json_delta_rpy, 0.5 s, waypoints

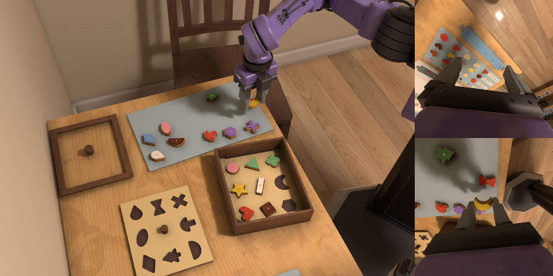R 247 -492 868, 0 0 -100, -91 41 0, 39. L 581 4 1028, 0 0 -100, 0 100 0, 94. Base. Camera 921 -141 1694, -49 -36 -80, -59 80 0

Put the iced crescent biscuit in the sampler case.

{"right": {"position": {"x": 23.4, "y": 29.9, "z": 27.6}, "rotation": {"roll": -0.1, "pitch": -0.1, "yaw": -20.0}, "grip": 0.36}, "left": {"position": {"x": -0.1, "y": 0.2, "z": 0.2}}, "base": {"forward": 0.2, "left": 0.0, "turn_left": 0.0}}
